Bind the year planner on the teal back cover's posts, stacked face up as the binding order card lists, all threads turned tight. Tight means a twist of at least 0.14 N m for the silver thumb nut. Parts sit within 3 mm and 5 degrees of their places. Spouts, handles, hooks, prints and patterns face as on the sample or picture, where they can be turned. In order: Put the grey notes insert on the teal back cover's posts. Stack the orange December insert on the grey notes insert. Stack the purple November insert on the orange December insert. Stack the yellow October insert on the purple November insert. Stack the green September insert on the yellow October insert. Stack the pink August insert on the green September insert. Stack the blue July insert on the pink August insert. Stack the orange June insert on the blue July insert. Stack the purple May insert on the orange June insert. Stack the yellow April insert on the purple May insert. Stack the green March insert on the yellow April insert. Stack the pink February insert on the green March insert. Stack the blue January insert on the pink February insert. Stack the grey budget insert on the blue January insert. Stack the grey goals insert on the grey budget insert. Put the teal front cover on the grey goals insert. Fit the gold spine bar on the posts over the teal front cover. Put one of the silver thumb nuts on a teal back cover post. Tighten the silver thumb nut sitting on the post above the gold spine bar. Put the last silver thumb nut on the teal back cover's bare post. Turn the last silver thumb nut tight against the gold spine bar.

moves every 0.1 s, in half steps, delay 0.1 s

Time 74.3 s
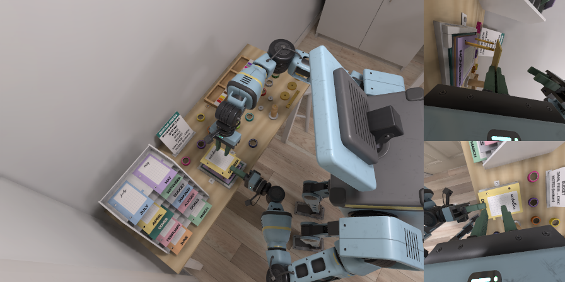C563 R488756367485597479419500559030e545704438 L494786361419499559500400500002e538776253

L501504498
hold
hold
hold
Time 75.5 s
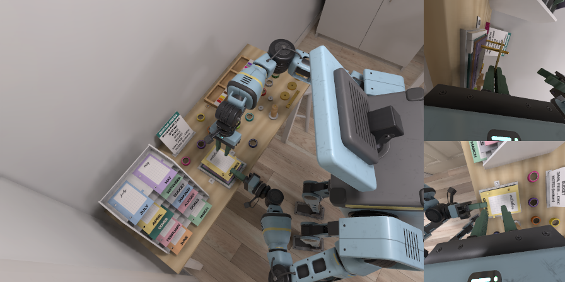C563 R488756367485597479419500559030e545704438 L495795361421502561499400502005e540777252

L503532500494502488504
L500506500498502496504
hold
hold
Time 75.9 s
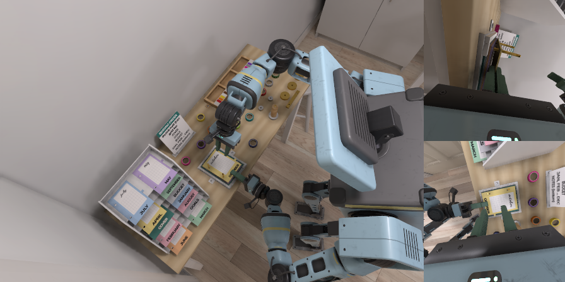C563 R488756367485597479419500559030e545704438 L495800360422509562493400505002e540777252

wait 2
L500500500502500501510
L500500500502500501507
L499500502500500500500
L500504500
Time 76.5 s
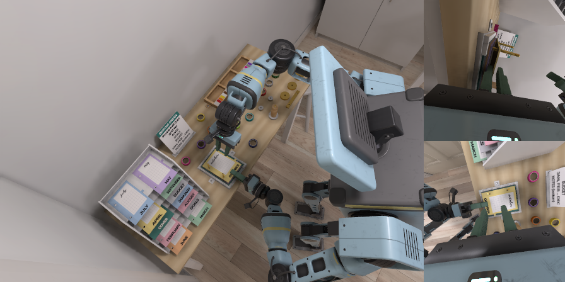C563 R488756367485597479419500559030e545704438 L495800361422508562493400504009e540777252

L505502497
L514502488
L526500477
L538498464
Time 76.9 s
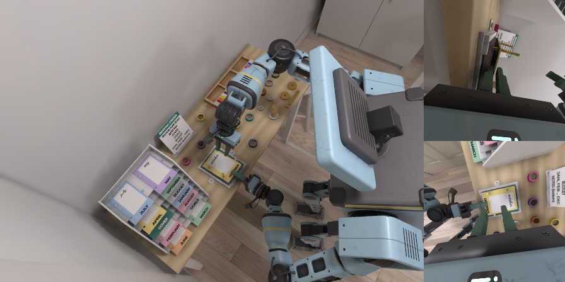C563 R488756367485597479419500559030e545704438 L496800360422508562493400505008e541777252

L527488460
L494474462
L459462465502500501505e479462466
L434450464
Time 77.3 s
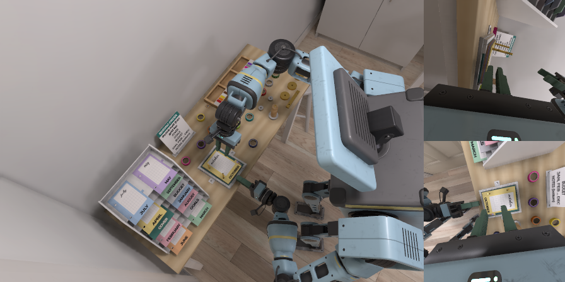C563 R488756367485597479419500559030e545704438 L500797352422509562493400505008e543776244

L423444462502498504500
L418442461502498504500
L418442461502498504500
L418442461502498504500
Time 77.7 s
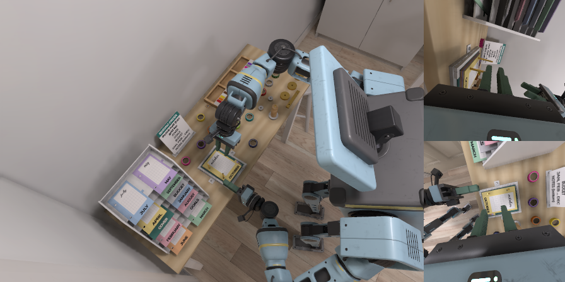C563 R488756367485597479419500559030e545704438 L485786344421506561495400503013e537766236

L420442460502498504500
L420442460502498504500e482452478
L418444461502498504500e481454482
L418444466502498504500
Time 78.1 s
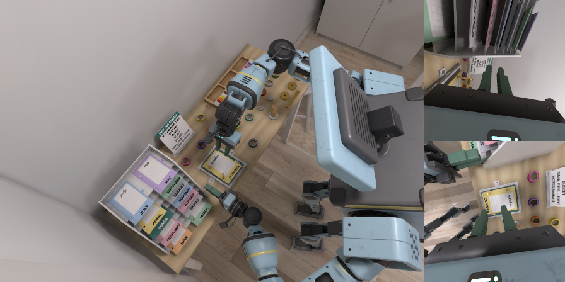C563 R488756367485597479419500559030e545704438 L467773335420503560498400501013e534756231

L418450469
L419458474502500501500
L431472484502500501500
L452488493
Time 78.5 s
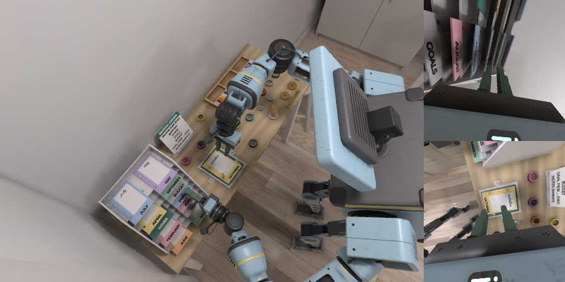C563 R488756367485597479419500559030e545704438 L449762328419500559500400500013e530749230

L474496497
L492500501
hold
hold
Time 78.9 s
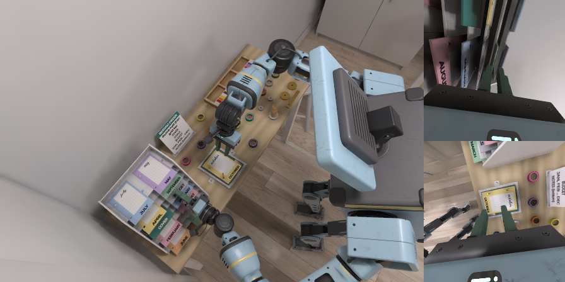C563 R488756367485597479419500559030e545704438 L442760327419500559500400500013e528748232

hold
L488504509
L475508519
L469506524
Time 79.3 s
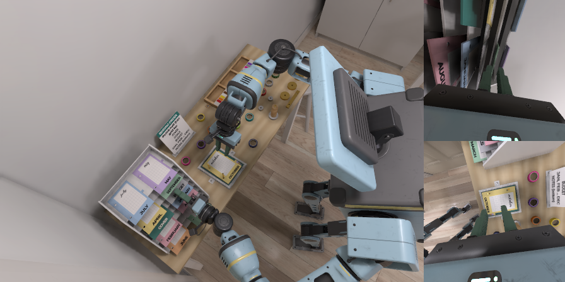C563 R488756367485597479419500559030e545704438 L441761329419500559500400500013e528749233

L471502521
L483500512
hold
hold
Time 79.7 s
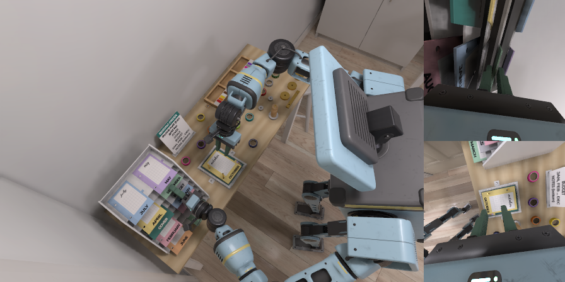C563 R488756367485597479419500559030e545704438 L436761332419500559500400500013e525750239

L501500498500500500496
L500500500
L500500500500500500497
L500500500500500500497
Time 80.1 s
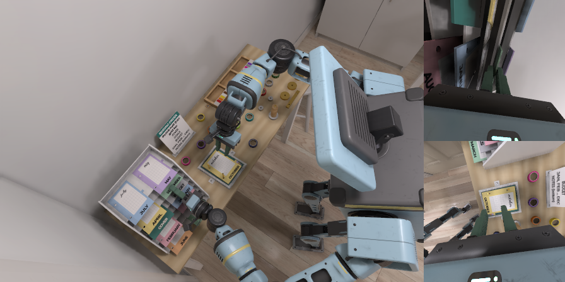C563 R488756367485597479419500559030e545704438 L436761332419500559500400500008e525750239

hold
L500500500500500500497
hold
hold
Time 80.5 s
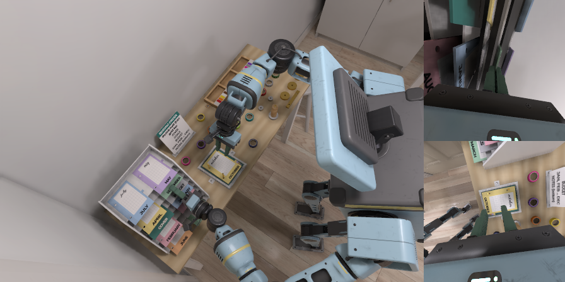C563 R488756367485597479419500559030e545704438 L436761332419500559500400500002e525750239

L501500498500500500504
L509500492
L524500483
L547498466
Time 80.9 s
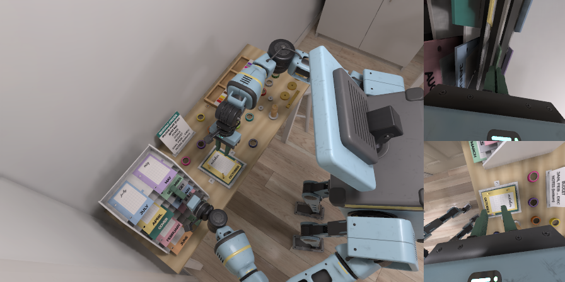C563 R488756367485597479419500559030e545704438 L437761332419500559500400500002e526750238

L567496451
L580496441e547482425
L585496437
L587496438
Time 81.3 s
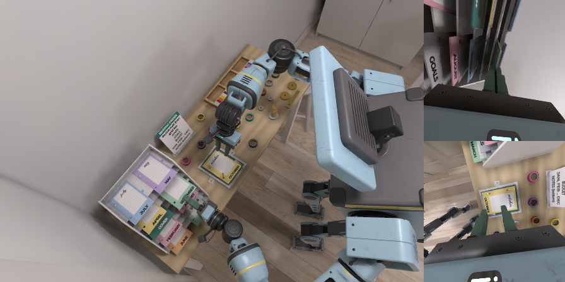C563 R488756367485597479419500559030e545704438 L452760320419500559500400500002e533747225

L585496447
L580498476
L575500511
L573504547
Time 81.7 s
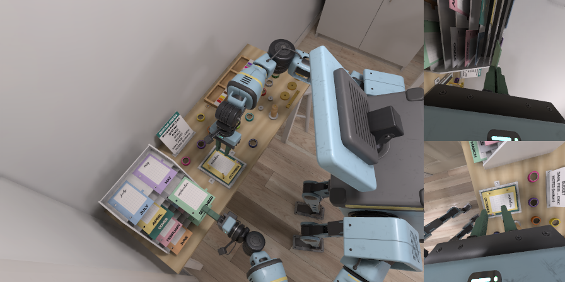C563 R488756367485597479419500559030e545704438 L470760312419500559500400500002e544744212

L571508571
L566516585e467548558
L559526587501500498500e467556571
L548538588e474564579
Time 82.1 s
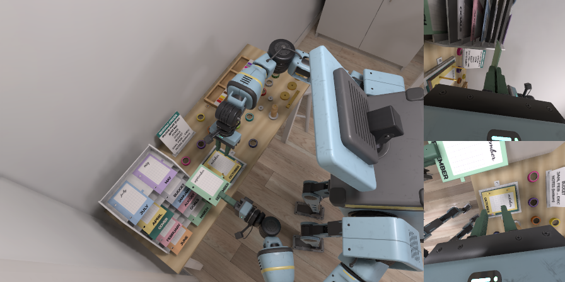C563 R488756367485597479419500559030e545704438 L485763328419500559500400500002e541751218

L539548589e480566584
L528558588e488564587
L520564584500500500500e496560586
L515564578e503552581
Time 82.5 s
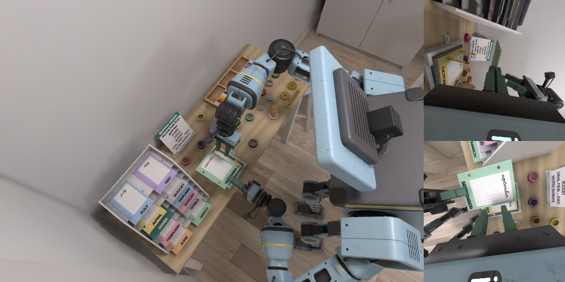C563 R488756367485597479419500559030e545704438 L492774347419500559500400500002e537765236

L512558568e504542572
L507544549e505528552
L504528531
L502516514
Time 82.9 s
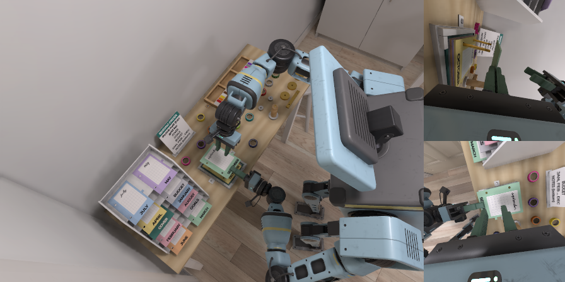C563 R488756367485597479419500559030e545704438 L494785360419500559500400500002e537774251

L502510504
hold
L500502500
hold
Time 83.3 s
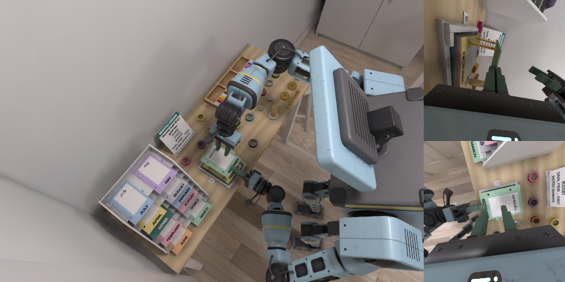C563 R488756367485597479419500559030e545704438 L495787361419500559500400500002e538775253

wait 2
L502502494500502500500
L503506490500506500500
L503514492
L501522498
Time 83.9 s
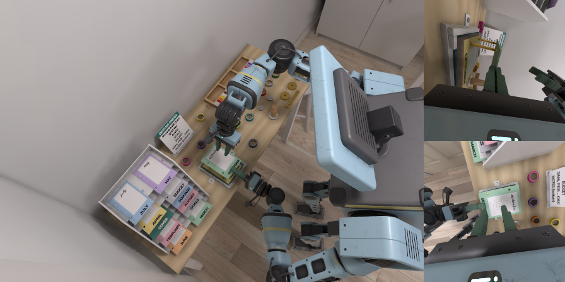C563 R488756367485597479419500559030e545704438 L495788360421500561500400500002e538775251

L500536500497500495500
L499546502493500489500
L502546501493500489500e499502504
L502540501493500489504
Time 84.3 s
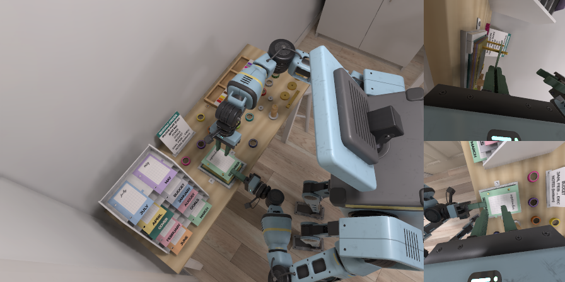C563 R488756367485597479419500559030e545704438 L495795360421504561497400502002e540777251

L499518502497500495504
L500506500498502496500
hold
hold
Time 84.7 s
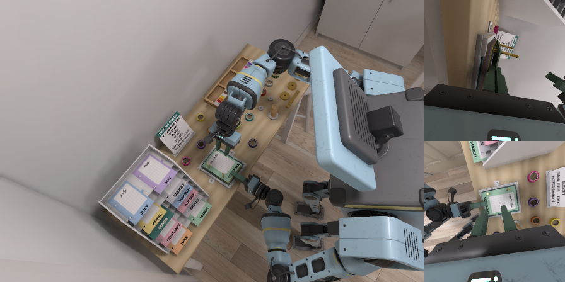C563 R488756367485597479419500559030e545704438 L495799360421509561493400505002e539776252

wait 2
L502500501502500501510
L502500501502500501507
L500500500
hold
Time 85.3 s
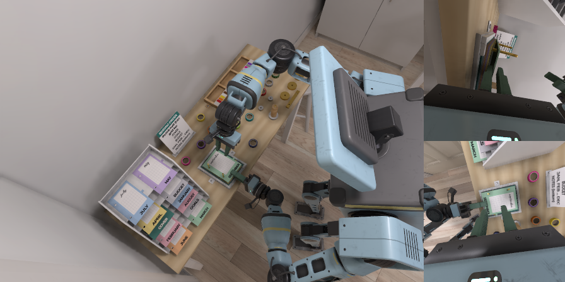C563 R488756367485597479419500559030e545704438 L495799360421508561493400504008e539777252

L504502495
L513502490
L526502477
L538500464
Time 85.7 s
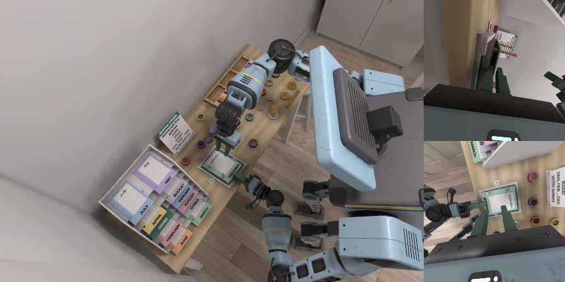C563 R488756367485597479419500559030e545704438 L496799359421508561493400504008e540777251

L527494455
L499486453
L464478449500500503505e490466454
L441472446502498504500e484456452
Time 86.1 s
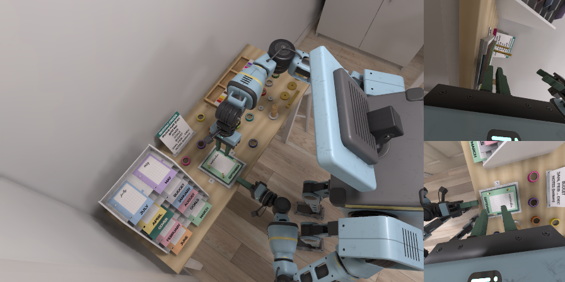C563 R488756367485597479419500559030e545704438 L501798350421508561493400504008e543775242

L429466442502498504500
L426466439502498504500
L424466438503498505500
L424468438
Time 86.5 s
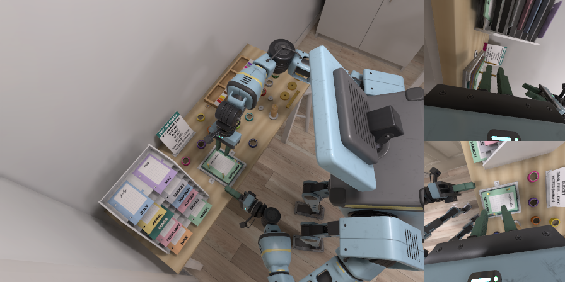C563 R488756367485597479419500559030e545704438 L487791338420505560496400503013e540766232

L423466439502498504500
L422468441503498505500e494462472
L423472449
L424478461503500502500
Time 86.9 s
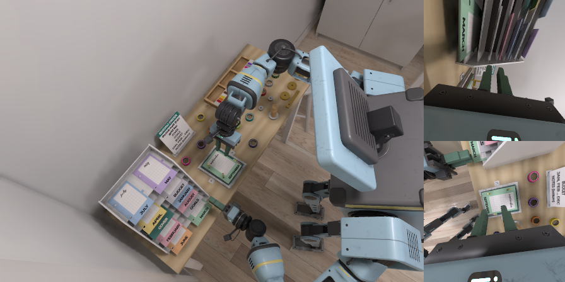C563 R488756367485597479419500559030e545704438 L470784324419501559499400501013e540758224

L436486475
L456494488
L475498496
L490500500
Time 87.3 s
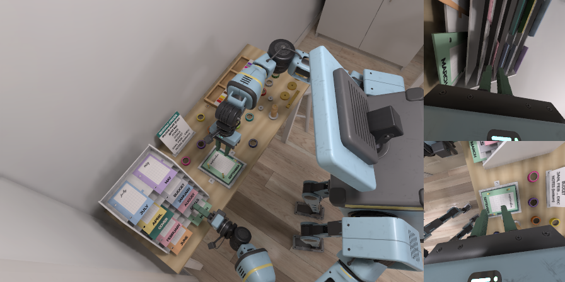C563 R488756367485597479419500559030e545704438 L456780318419500559500400499013e538755224

hold
hold
hold
L490504510
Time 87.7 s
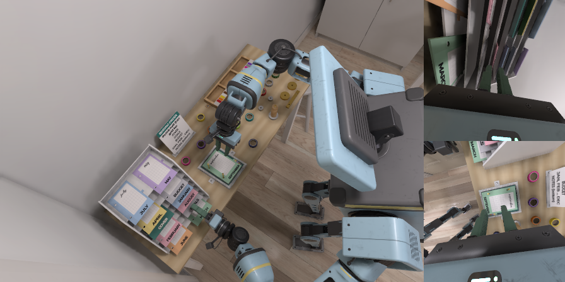C563 R488756367485597479419500559030e545704438 L455780318419500559500400499013e538755225

L477508520
L470506525
L473502522
L483500512
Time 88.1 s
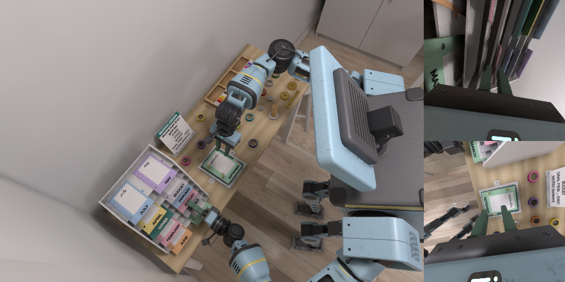C563 R488756367485597479419500559030e545704438 L450781322419500559500400499013e535757229

hold
hold
L500500500500500500496
hold
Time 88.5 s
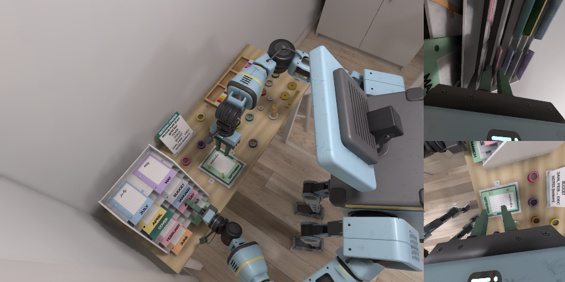C563 R488756367485597479419500559030e545704438 L449781323419500559500400499013e534757231

L500500500500500500497
hold
L504500498500500500497
L512500491
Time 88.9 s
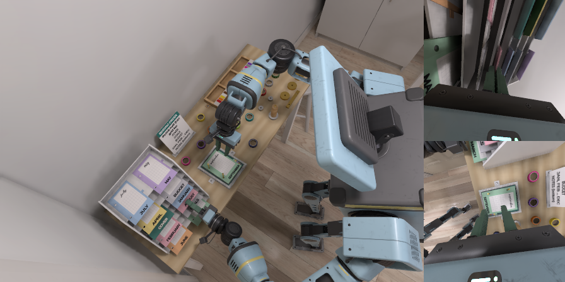C563 R488756367485597479419500559030e545704438 L449781323419500559500400499002e534757231

L524500483
L544498466500500500504e524486460
L565498452e536478442
L579496442
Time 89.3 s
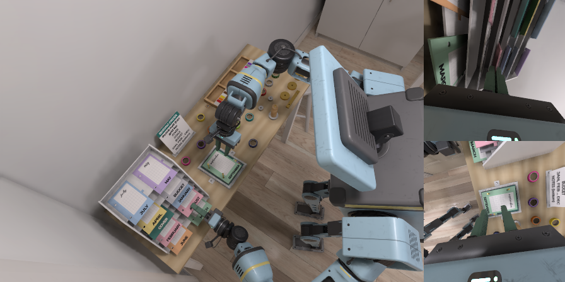C563 R488756367485597479419500559030e545704438 L456781318419500559500400500002e537756226

L585496437
L585494440
L585496447
L577496477
